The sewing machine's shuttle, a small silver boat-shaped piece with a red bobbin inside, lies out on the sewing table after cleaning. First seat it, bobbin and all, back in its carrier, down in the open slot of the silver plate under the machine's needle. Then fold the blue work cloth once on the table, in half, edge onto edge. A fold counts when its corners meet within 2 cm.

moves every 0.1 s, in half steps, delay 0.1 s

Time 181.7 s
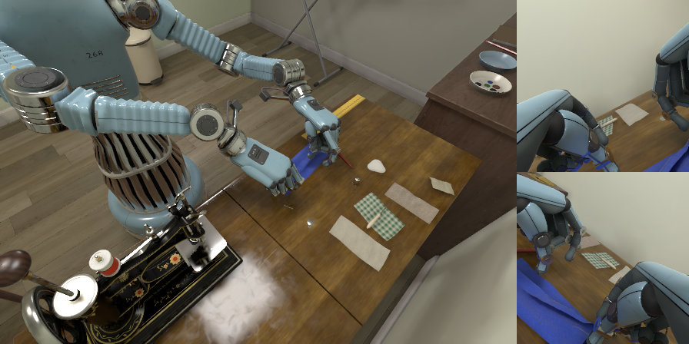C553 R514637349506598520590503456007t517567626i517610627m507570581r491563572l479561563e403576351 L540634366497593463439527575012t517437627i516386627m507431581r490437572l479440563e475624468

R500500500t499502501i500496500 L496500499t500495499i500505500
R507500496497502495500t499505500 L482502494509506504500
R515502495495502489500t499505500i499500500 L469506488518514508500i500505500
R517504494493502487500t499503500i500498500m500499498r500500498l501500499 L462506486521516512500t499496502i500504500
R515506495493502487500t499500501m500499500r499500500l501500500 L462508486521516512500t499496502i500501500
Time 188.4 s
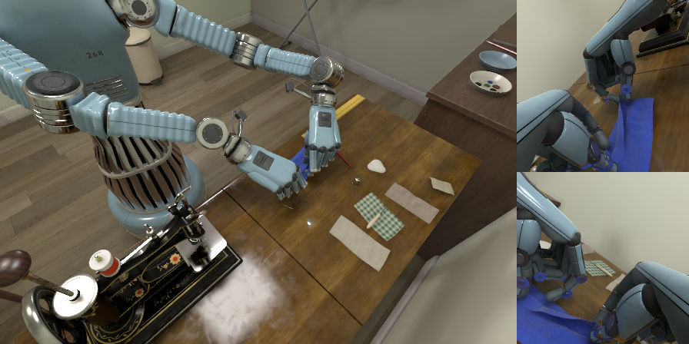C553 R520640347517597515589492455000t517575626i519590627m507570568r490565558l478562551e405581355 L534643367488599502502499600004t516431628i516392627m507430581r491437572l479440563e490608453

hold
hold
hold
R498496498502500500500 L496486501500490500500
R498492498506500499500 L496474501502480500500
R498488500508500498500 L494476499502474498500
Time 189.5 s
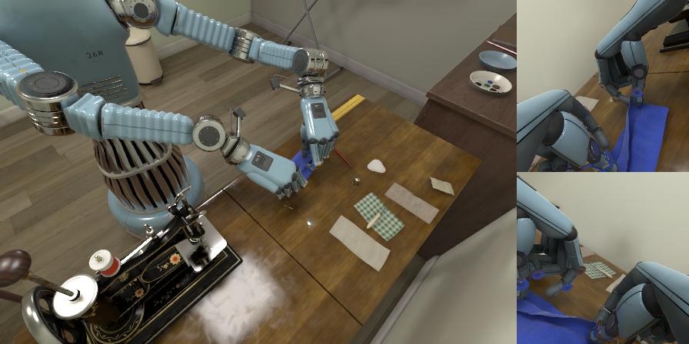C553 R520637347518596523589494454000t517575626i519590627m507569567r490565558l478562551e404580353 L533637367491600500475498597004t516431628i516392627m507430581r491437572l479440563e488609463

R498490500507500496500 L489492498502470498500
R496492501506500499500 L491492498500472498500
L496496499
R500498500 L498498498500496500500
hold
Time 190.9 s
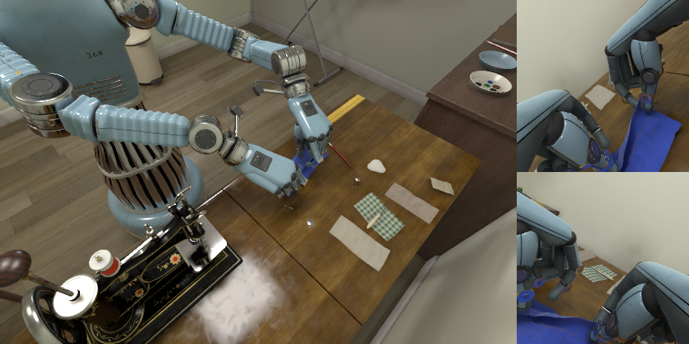C553 R520635347519594528589495455000t517575626i519590627m507569567r490565558l478562551e403580352 L531635367494600499451498587004t516431628i516392627m507430581r491437572l479440563e486610466

L481516496514488481500
L488518492512488479500
L497518488510490481500
L503516487511492485500
L509514486510494488500
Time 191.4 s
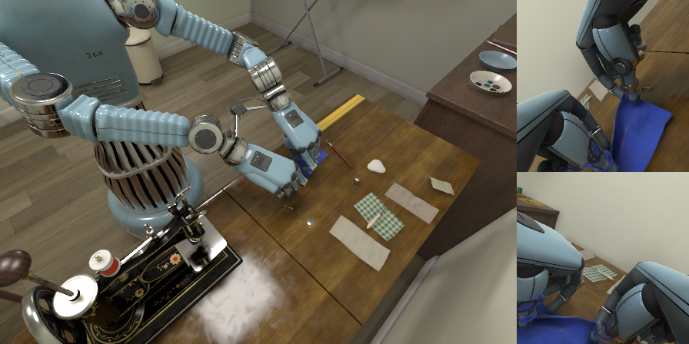C553 R520635347519594528589495455000t517575626i519590627m507569567r490565558l478562551e403580352 L529640365511599510442498581004t516431628i516392627m507430581r491437572l479440563e485613464

L511510485508496490500
L508504492
L502500498502500498500
L500498500
hold
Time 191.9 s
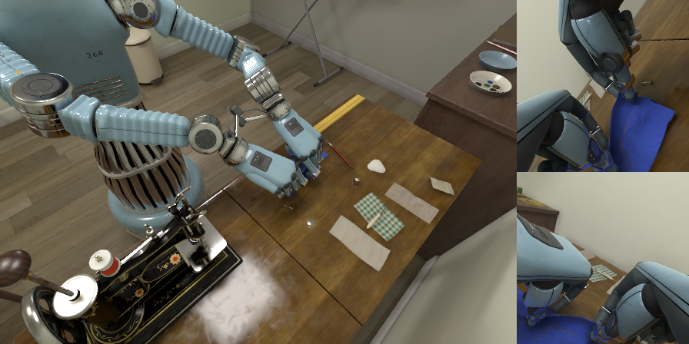C553 R520635347519594528589495455000t517575626i519590627m507569567r490565558l478562551e403580352 L531642363517597515440498580004t516431628i516392627m507430581r491437572l479440563e486614459

hold
L500502500
L502506498
L505506495500498500500
L507502494500496500500
hold
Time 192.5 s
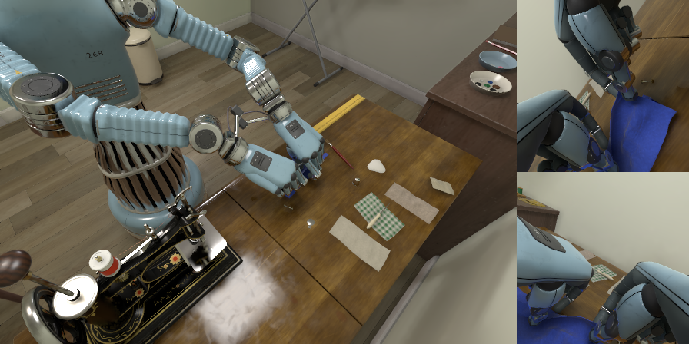C553 R520635347519594528589495455000t517575626i519590627m507569567r490565558l478562551e403580352 L532643362517597516439498579004t516431628i516392627m507430581r491437572l479440563e486614458

L500498498
hold
hold
L497500505498506500500t500494498i500505500
L494500510496512501500
L492500512496514501500t500493498
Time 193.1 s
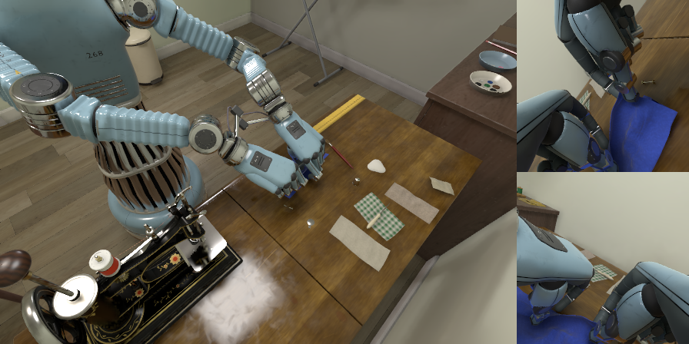C553 R520635347519594528589495455000t517575626i519590627m507569567r490565558l478562551e403580352 L532643362517597515440498580003t516431628i516393627m507429581r491437572l479440563e486614458

L492500510498512498500t500492498i500501500
L495500507498508498500t499490498i500503499m500503499r500500498l501500498
Lt499495499i500501500m500503500r500500499l501500500
Lt499496498i501504499m500503499r500500498l501500499
Lt499494498i501507499m500502497r500500496l501500497
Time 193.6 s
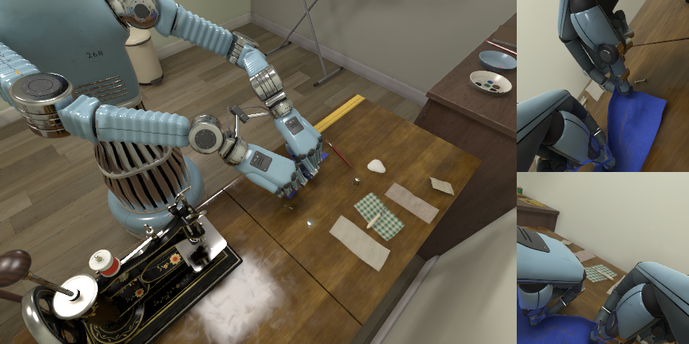C553 R520635347519594528589495455000t517575626i519590627m507569567r490565558l478562551e403580352 L531643364518598511447500585000t518423627i517397627m507429581r491437571l480440562e485613463

Lt500489496i502513497m500501496
Lt499486495i502516496m500501496r500500496l501500496
Lt499492497i501507498m500501496r499500496l501500497
Lt499496498i500503499m500501496r499500496l501500497
Ll500500498
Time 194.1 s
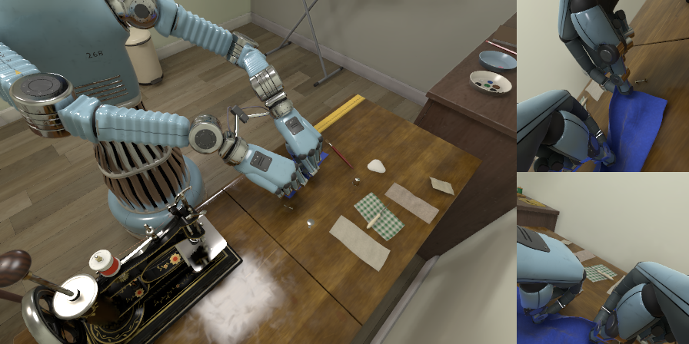C553 R520635347519594528589495455000t517575626i519590627m507569567r490565558l478562551e403580352 L531643364518598511447500585000t518419625i518404626m507427579r491437566l480440557e485613463

Lt499497499i500501500
Lt498503501i499496501m500502500r500500503l501500502
Lt498509502i498491501m500503502r500501504l500499504
Lt498510502i498490501m500503503r500501505l501500504
Lr500500503l500500502
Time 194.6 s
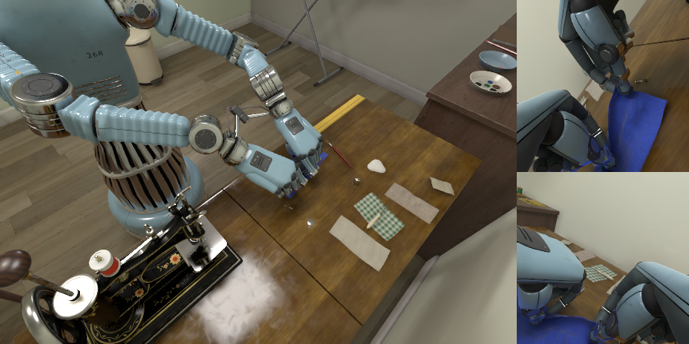C553 R520635347519594528589495455000t517575626i519590627m507569567r490565558l478562551e403580352 L531643364518598511447500585000t517424627i517397627m507430580r491438567l479439558e485613463

Lr500499502l501500502
R498500498506506501500 L498494498500498502500r500499502l501500502
R499502496517514502500 L495488497501498506500l501500502
R499502494522518505500e511494512 L494484493499498506500r500499502l501500502
R499502494522518505500 L492486493495496507500
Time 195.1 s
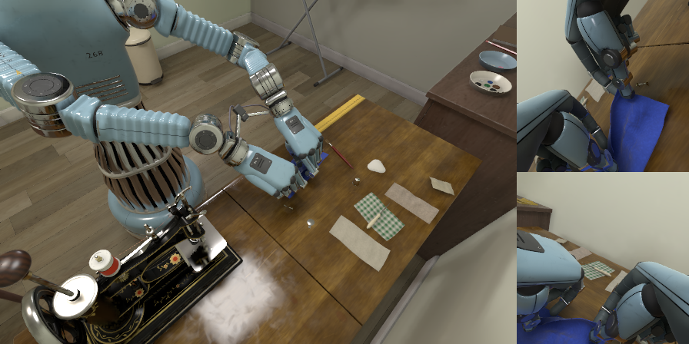C553 R520636347520592534586501449000t517575626i519590627m507569567r490565558l478562551e403580352 L530642363515598511446499584002t516430628i516392627m507431581r491438571l480439562e486613462

R501500494522518505500 L488488492496494509500
R499502494522520505500 L486490493496494509500
R499504496522520505500 L486492493494494510500
R499502494522520505500 L486492493494496510500
R499502496515514505500 L490494494495496505500
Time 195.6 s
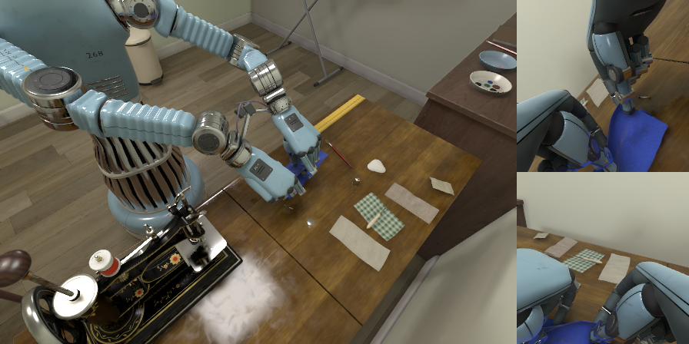C553 R520636346523584549575517436000t517575626i519590627m507569567r490565558l478562551e406580356 L527639361507600507442498581004t516432628i516392627m506429581r491437572l480439563e486613460

hold
L498498500500500500500t499500500
Lt499498500
hold
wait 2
R500498498 Lt499499500
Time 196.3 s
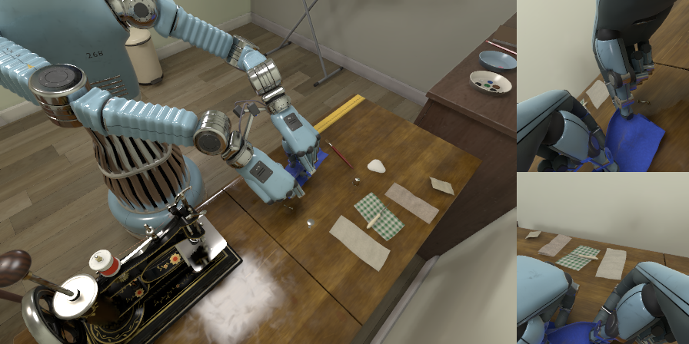C553 R520636346524582552571521433000t517575626i519590627m507569567r490565558l478562551e407580359 L526639361505600506441498581004t517431629i516392627m506429582r491437572l480439563e486614459

hold
hold
L500500500t499500499
L502502500496498493500t499494497i500505500
L505506497495496485500
L505510497494494481500
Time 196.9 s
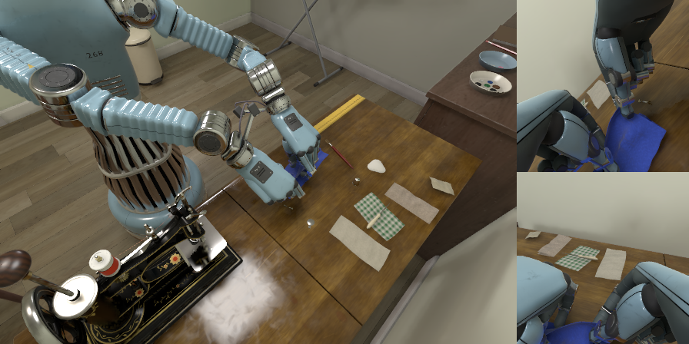C553 R520636345524582552572521433000t517575626i519590627m507569567r490565558l478562551e407580359 L527639360507600505441500580004t517432628i516392627m506430581r491437572l480439563e485615460

L506510499494496483500t499497499i500505500
L502504500497498488500
Lt499499501i500501500
Li501504499m500501499r500500498l500500499
Lt499501501i500503500m501500500r500500499l501500500
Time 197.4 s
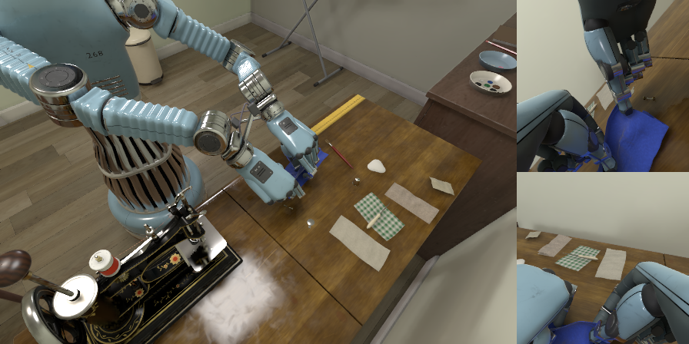C553 R520636346524582552572521433000t517575626i519590627m507569567r490565558l478562551e407580359 L528641360519598502439510578000t517427627i516395627m507431581r491437572l480439563e482619461

Lt499500499l500500501
L502500500t498502500i500503500l500500501
L506502501508502500500t499495498i502511497m500500497r499500497l500500498
L508504500515502501500t498498500i500502500m500499500r499500500l501500500
L507504503512502497500t498499500
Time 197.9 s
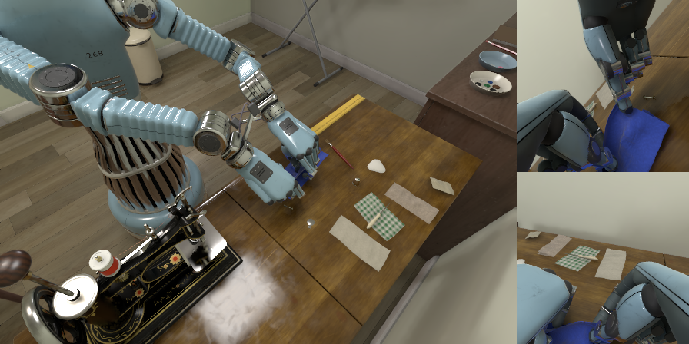C553 R520636346524582552572521433000t517575626i519590627m507569567r490565558l478562551e407580359 L529641360519598504439508579000t518425627i517399627m507432581r491437571l479439562e483618460

L506504507507500496500t498500500r500500502
L506504509505500497500
L505502505503500497500
L503502503
Lt498500500
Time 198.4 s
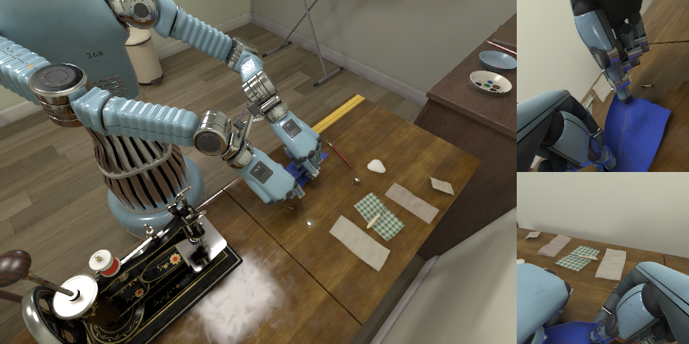C553 R520636345524582552572521433000t517575626i519590627m507569567r490565558l478562551e407580359 L531642362521597511440504580000t518424627i517398627m507431582r491437572l480439563e485616459

hold
hold
L502500502503498495500
L505500505507498492500
L506500507508498492500
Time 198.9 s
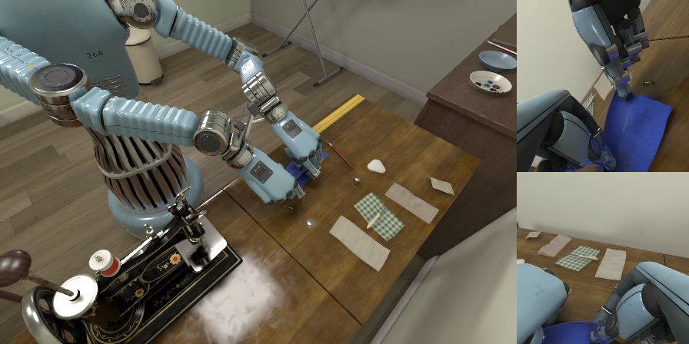C553 R520636346524582552572521433000t517575626i519590627m507569567r490565558l478562551e407580359 L532643362523596513439504579000t518425627i517398627m507431582r491437572l480439563e485616459

L506500507506496490500
L506500507505496493500
L506500509505498495500
L506500509505498493500
L504500507505498493500
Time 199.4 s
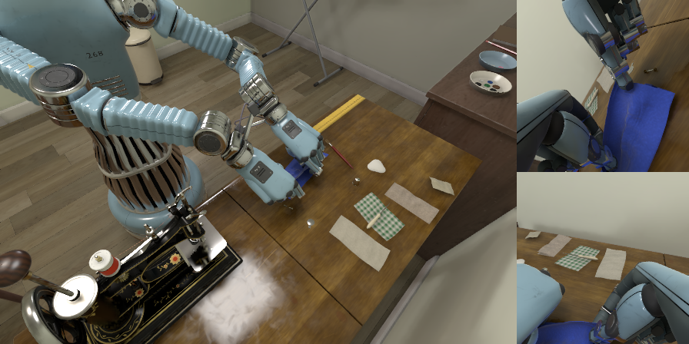C553 R520636346524582552572521433000t517575626i519590627m507569567r490565558l478562551e407580359 L534643365529594519437504578000t518425627i517398627m507431582r491437572l480439563e485615459

L503500503
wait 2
L498498500
L498498502
L504498507
L508500510500498500500
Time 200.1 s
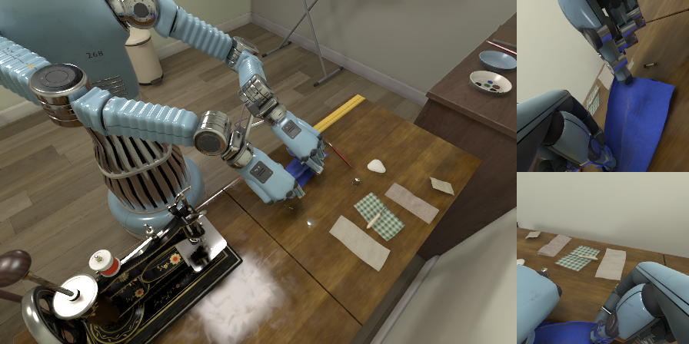C553 R520636345524582552572521433000t517575626i519590627m507569567r490565558l478562551e407580359 L535643366531593521437504577000t518425627i517398627m507431582r491437572l480439563e485615459

L509500514
L509500514500498500500
L509498514500498500500
L511498514
L511498514500498500500
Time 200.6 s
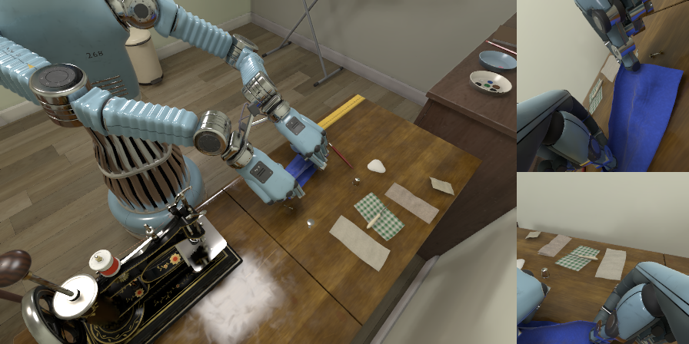C553 R520636345524582552572521433000t517575626i519590627m507569567r490565558l478562551e407580359 L538643369531593521436504576000t518425627i517398627m507431582r491437572l480439563e485614462

L509500512500496500500
L504500507
hold
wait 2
L503498505
L508498510500498500500
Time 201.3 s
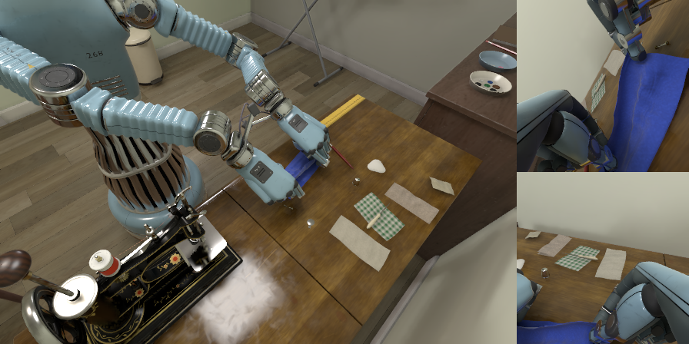C553 R520636346524582552572521433000t517575626i519590627m507569567r490565558l478562551e407580359 L540643372530593522434504575000t518425627i517398627m507431582r491437572l480439563e485614463

L511498512500496500500
L509498512
L509500512500496500500
L509500512
L511500512500496500500
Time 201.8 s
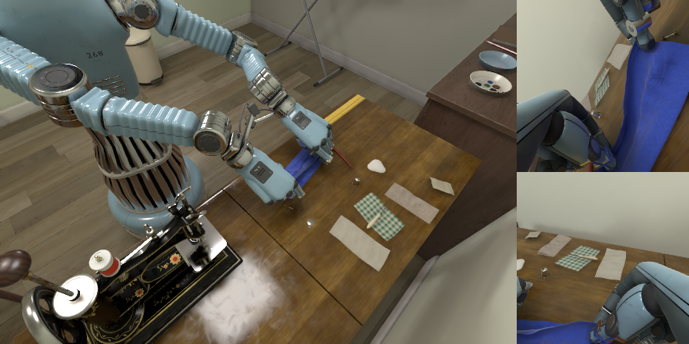C553 R520636346524582552572521433000t517575626i519590627m507569567r490565558l478562551e407580359 L542643375530593523432504573000t518425627i517398627m507431582r491437572l480439563e485613465

L511498512
L509498512498498502500
L509498512497498503500
L509498512498496502500
L508498510
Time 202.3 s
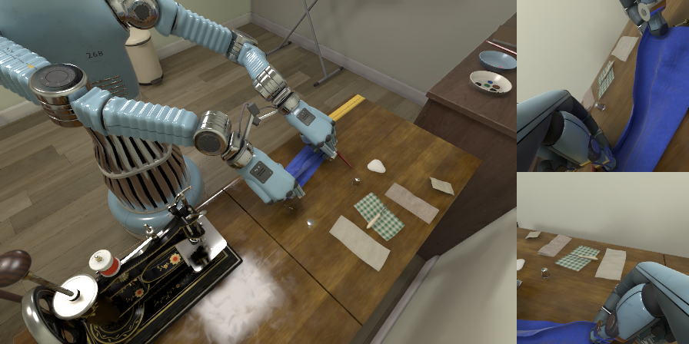C553 R520636346524582552572521433000t517575626i519590627m507569567r490565558l478562551e407580359 L545643378528593522430504572000t518425627i517398627m507431582r491437572l480439563e485613467

L506498507498498500500
Lm500501500
L498500500500500500500i501500500
Lm499500500
hold
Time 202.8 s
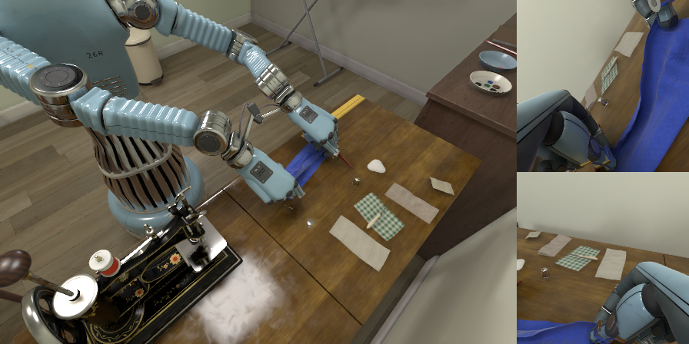C553 R520636346524582552572521433000t517575626i519590627m507569567r490565558l478562551e407580359 L546643380526594522429504570000t518425627i517398627m507431582r491437572l480439563e484613468

hold
L498496502490500492500t499495499i500505500
L497496505483500487500
L495498505488500490500t499500500i500505500
Lt499502500i501505500
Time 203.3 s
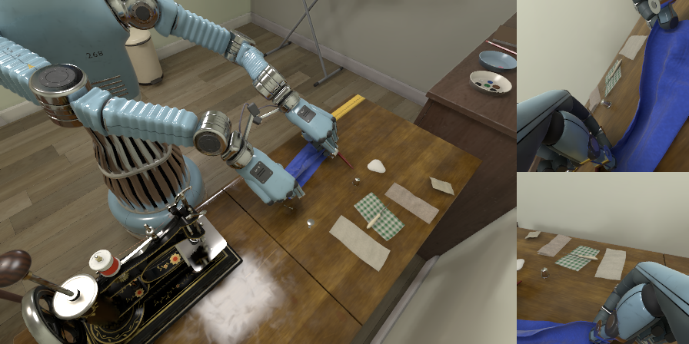C553 R520636345524582552572521433000t517575626i519590627m507569567r490565558l478562551e407580359 L546643380531594516430511570000t517423627i518401628m506430582r491437572l480439563e482615470

Lt499494498i501505500
L500498500t499501499m500501500
hold
Li500505500
Lt499497500
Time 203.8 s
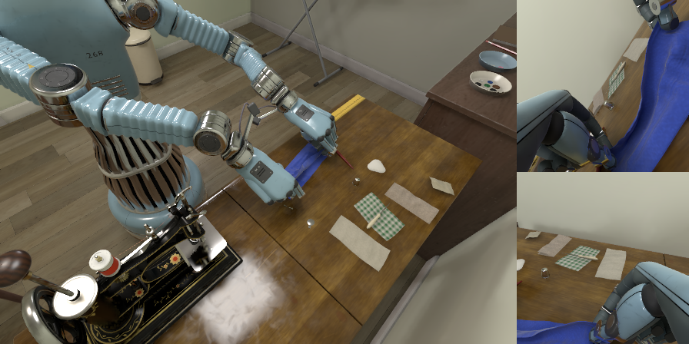C553 R520636346524582552572521433000t517575626i519590627m507569567r490565558l478562551e407580359 L546642380533593514430514570000t517423626i519406628m506431582r491437572l480439563e481616471

hold
Lm501500500
Lt499501499i499503499
hold
Lt499498499
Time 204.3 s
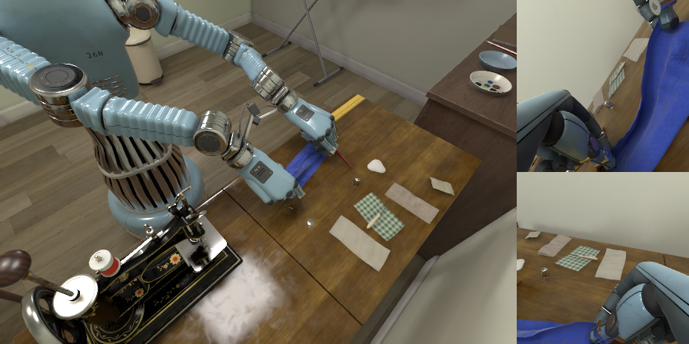C553 R520636345524582552572521433000t517575626i519590627m507569567r490565558l478562551e407580359 L546642380533593514430514570000t517424627i519408628m506430582r491437572l480439563e481616471

L500498500500500502500
L502496500505496513500t498495500
R500502500500502500500 L506492501510492526500t498499500
L510488500511490532500t498501499
R498502500500502500500 L510488500511490532500t499492498
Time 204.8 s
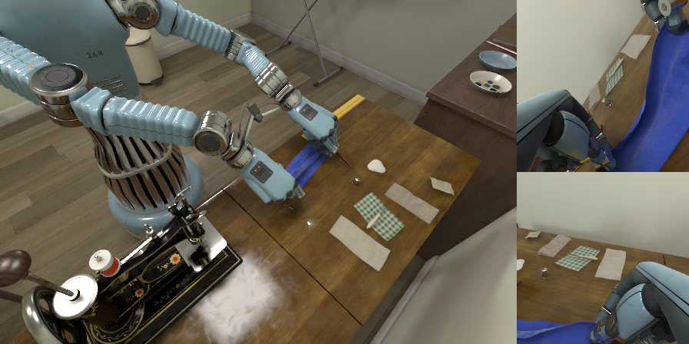C553 R520636345524582552571521433000t517575626i519590627m507569567r490565558l478562551e408580359 L547642380522596519427504568000t517425628i518408628m507430582r491437572l480439563e484613468

R498502498 L508488500513490532500t499492498
R498502498500502500500 L508488500514490534500t499500499
R500502498 L508490500512490534500t499501499i501504499
R500502498500502500500 L508490500511490532500t498499498i501507498m500500497r500500498l500500498
R498502500 L508490500513490530500t499495497i502509497m501501496r500501496l501500496
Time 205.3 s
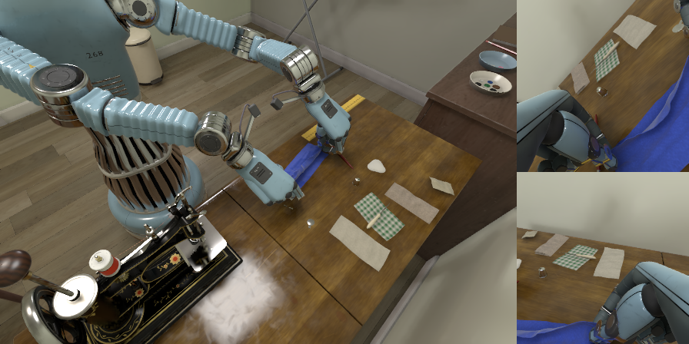C553 R520637345525582551570521432000t517575626i519590627m507569567r490565558l478562551e408580360 L548639381489595530425472559000t518425627i518409628m507432582r491437572l480439563e492604455

R498502500500502500500 L508490500512490528500
L504494499506494517500i501508498m500501496r500500496l501500496
L500498500501498506500m500501496r500500496l501500497
R498498500 Lm500501496r500500496l501500497
Lm500501496r500500496l501500497
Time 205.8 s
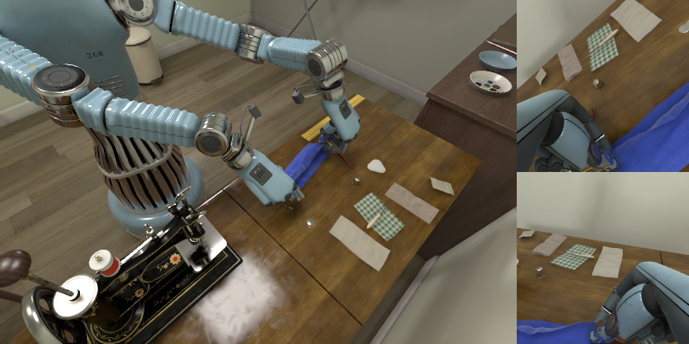C553 R520638345526582551569522431000t517575626i519590627m507569567r490565558l478562551e408581360 L548638381468588536429453552000t518426626i519411627m507432578r491438566l480439558e495598444

L500498500m500501496r499500496l500500497
R500500498500502500500 L504500499502502502500m500501496r499500496l500500497
R497502497500504500500 L510502498505506505500m500501496l500500497
R497502497500504500500 L511504495506508507500m500501496r500499498l500499497
R497502497500504500500 L509504496506506507500m500500496r500498498
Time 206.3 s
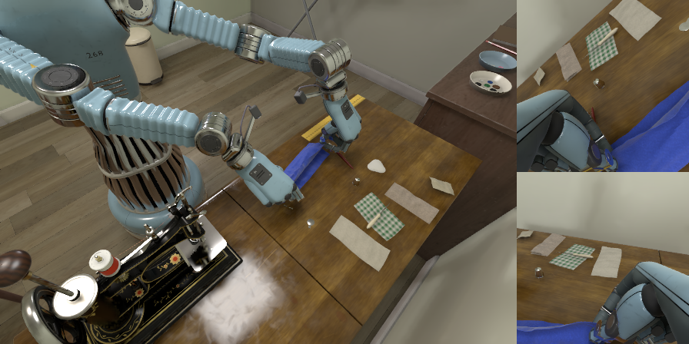C553 R520638345526582551568522430000t517575626i519590627m507569567r490565558l478562551e408581360 L550638381467586538431451552000t518427626i519412627m507433574r491439561l479439553e496597442

L504502499503504503500m500500496l500499498
Lm500500496r499498499
Lm500500496r499498499
Lm500499497r499498499
R500500498500500498500 L500500500500500498500
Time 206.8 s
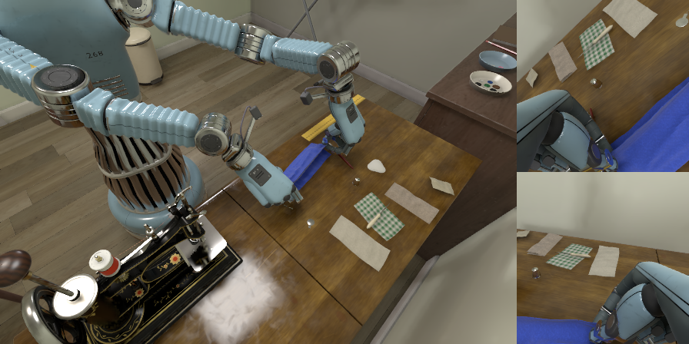C553 R520638344527582550567522429000t517575626i519590627m507569567r490565558l478562551e407581359 L551639381466584541434447553000t518427626i519412627m507432568r490436558l478438551e496596439

R503506497491500496500 L503504497492504490500
R508510498482500494500 L505506493484508481500m500500499
R509512502480498494500 L503508495481508480500
R506512501483498496500 L503510495481506480500
R503514497487500497500 L502512498482506482500
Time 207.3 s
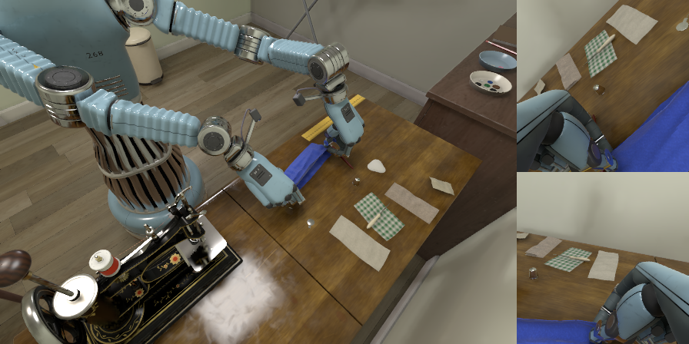C553 R521640343530586542568512428000t517575626i519590627m507569567r490565558l478562551e408582360 L552640379477591534431460561000t518427626i519412627m507431567r490435558l478438550e495600446

R502512500489500496500 L502510498484506483500
L500506500490504490500
R500500500498500498500 L498502500497502497500
hold
hold
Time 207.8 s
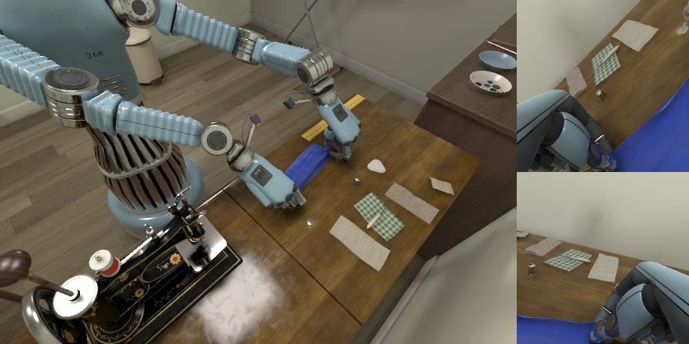C553 R522643343532588535568504427000t517575626i519590627m507569567r490565558l478562551e408583362 L553643378490597524430476567000t518426626i519411627m507431567r490435558l478438550e492605454

hold
Rt500505499i501495499m500499499r499500500 Lt499493498i501505498l500500501
Rt500501500i500502500m500500503r499500502l501499503 Lt499496500i500497500m500500503r500500502l501500503
Rt499497501i498513500m500499508r500498509l502499507 Lt498501501i498486500m500500507r500502508l502503506
Rt499496501i497517500m500499512l501499507 L500498500t499504501i498482500m500500508r500501512l502502510
Rt499496501i498515500 Lt499504501i498485500m500500512r500501510
